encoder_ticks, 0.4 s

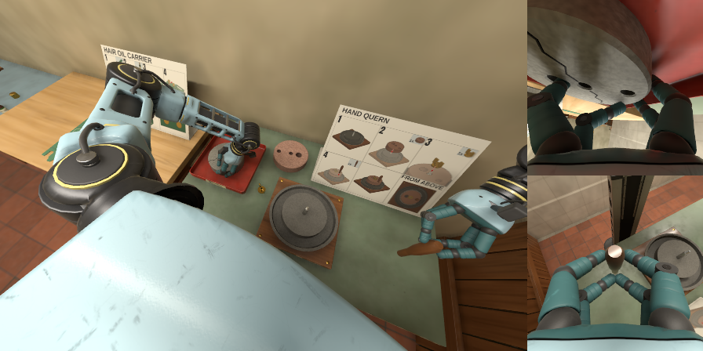R joints 84 46 -91 85 -53 112 151, 373 -203 252, -73 19 -66, 25 97 0, 20, tips 19 -18 130, 19 18 131, -19 6 127, -19 -6 127. L joints 78 63 -119 103 -114 88 -82, 329 423 40, -30 50 -82, -69 -70 -18, 95, tips 18 47 133, 19 -64 128, -19 8 118, -19 35 131. Torso joints 743. Base. Head 37 60. Camera 105 40 646, 40 31 -86, 60 -80 0
3002,2571,1018,3015,1445,3327,3761,20,19,-18,130,19,18,131,-19,6,127,-19,-6,127,2938,2768,694,3221,751,3049,1115,95,18,47,133,19,-64,128,-19,8,118,-19,35,131,743,0,0,2048,2470,2726

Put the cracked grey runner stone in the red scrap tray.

3003,2569,1018,3012,1445,3328,3761,5,19,-6,126,20,-1,123,-19,0,124,-19,0,124,2936,2714,691,3162,771,3100,1091,101,18,57,133,19,-67,130,-19,-12,124,-19,49,131,742,0,0,2048,2468,2727
